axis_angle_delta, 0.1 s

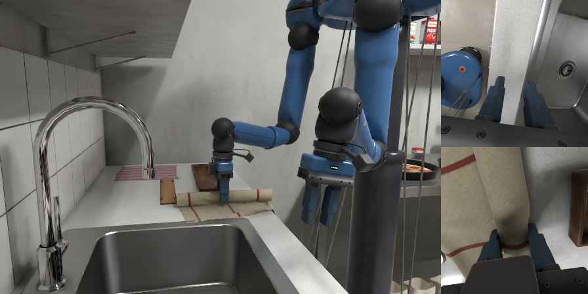R 430 -28 26, 0 0 -100, -3 -100 0, 39. L 335 427 122, 18 2 -98, 98 -3 18, 30. Base. Camera 646 1001 370, -20 -97 -17, -98 20 0

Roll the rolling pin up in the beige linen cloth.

right position: 0.0 -1.8 -0.4; rotation: -0.69 0.15 -0.70 0.7; gripper: 6.6
left position: 0.0 0.0 0.0
base: 0.0 0.0 0.0
